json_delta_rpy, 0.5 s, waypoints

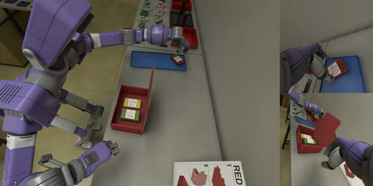R 403 -264 950, 17 22 -96, 60 75 27, 25, tips 15 27 125, 21 67 125, 4 67 125, -13 67 121. L 700 496 859, -5 11 -99, -75 -66 -3, 73, tips 15 -3 125, 21 -91 125, 4 -91 126, -12 -91 122. Base. Camera 515 -350 1528, -5 55 -83, 98 18 6

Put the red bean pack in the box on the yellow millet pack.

{"right": {"thumb": {"thumb_x": 0.1, "thumb_y": -0.3, "thumb_z": 0.1}, "index": {"index_x": 0.0, "index_y": 0.2, "index_z": 0.0}, "middle": {"middle_x": 0.0, "middle_y": 0.2, "middle_z": 0.1}}, "left": {"position": {"x": -3.0, "y": -1.7, "z": -49.9}, "thumb": {"thumb_x": 0.1, "thumb_y": 0.3, "thumb_z": 0.0}, "index": {"index_x": 0.0, "index_y": -0.2, "index_z": 0.0}, "middle": {"middle_x": 0.0, "middle_y": -0.1, "middle_z": 0.0}, "ring": {"ring_x": 0.0, "ring_y": -0.2, "ring_z": 0.0}}}
